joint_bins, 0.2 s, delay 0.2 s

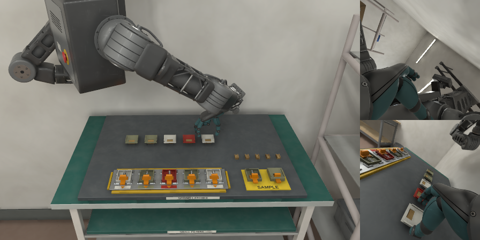R joints 53 11 -82 49 96 -83 -119, 456 -55 62, -1 -1 -100, -87 49 1, 67, tips 15 6 125, 24 88 126, 6 87 126, -10 41 66. L joints -54 13 -7 138 155 -81 13, 146 147 518, -40 -20 90, -79 57 -22, 96, tips 15 12 123, 21 -106 124, 4 -106 125, -13 -107 122. Torso joints 567. Base. Camera -231 -990 873, 42 73 -54, 87 -50 0

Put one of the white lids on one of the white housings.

128 127 128 125 128 128 126 177 128 128 128 128 128 128 128 128 128 128 128 128 128 128 128 128 128 128 128 255 128 128 128 128 128 128 128 128 128 128 128 128 128 128 128 128
